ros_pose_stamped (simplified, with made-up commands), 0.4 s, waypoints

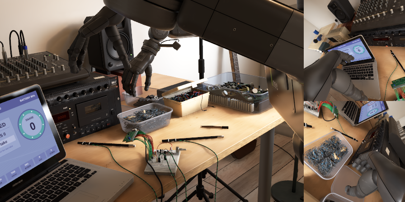R 465 -425 106, 12 -11 -99, 63 78 -1, 53, tips 14 13 125, 21 81 125, 4 81 125, -12 82 121, -28 83 109. L 501 -52 286, 0 0 -100, -100 0 0, 96, tips 15 12 123, 21 -106 124, 4 -106 125, -13 -107 122, -28 -104 102. Camera 324 667 442, 9 -94 -33, -100 -7 -7
right_pose: {position: {x: 0.4655, y: -0.4253, z: 0.1061}, orientation: {x: 0.330, y: 0.941, z: -0.031, w: 0.073}}
right_gripper: {position: 0.0529}
right_thumb: {thumb_x: 0.0145, thumb_y: 0.0130, thumb_z: 0.1246}
right_index: {index_x: 0.0208, index_y: 0.0811, index_z: 0.1252}
right_middle: {middle_x: 0.0040, middle_y: 0.0807, middle_z: 0.1254}
right_ring: {ring_x: -0.0125, ring_y: 0.0816, ring_z: 0.1215}
right_little: {little_x: -0.0276, little_y: 0.0834, little_z: 0.1091}
left_pose: {position: {x: 0.5015, y: -0.0517, z: 0.2858}, orientation: {x: -0.707, y: 0.707, z: 0.001, w: 0.000}}
left_gripper: {position: 0.0960}
left_thumb: {thumb_x: 0.0150, thumb_y: 0.0120, thumb_z: 0.1231}
left_index: {index_x: 0.0211, index_y: -0.1056, index_z: 0.1242}
left_middle: {middle_x: 0.0040, middle_y: -0.1062, middle_z: 0.1253}
left_ring: {ring_x: -0.0126, ring_y: -0.1069, ring_z: 0.1215}
left_little: {little_x: -0.0282, little_y: -0.1044, little_z: 0.1022}

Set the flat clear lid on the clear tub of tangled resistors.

right_pose: {position: {x: 0.4782, y: -0.4309, z: 0.0511}, orientation: {x: 0.315, y: 0.946, z: -0.032, w: 0.071}}
right_gripper: {position: 0.0532}
right_thumb: {thumb_x: 0.0146, thumb_y: 0.0127, thumb_z: 0.1246}
right_index: {index_x: 0.0208, index_y: 0.0811, index_z: 0.1251}
right_middle: {middle_x: 0.0041, middle_y: 0.0808, middle_z: 0.1253}
right_ring: {ring_x: -0.0125, ring_y: 0.0818, ring_z: 0.1215}
right_little: {little_x: -0.0276, little_y: 0.0831, little_z: 0.1091}
left_pose: {position: {x: 0.5015, y: -0.0518, z: 0.2858}, orientation: {x: -0.707, y: 0.707, z: 0.001, w: 0.000}}
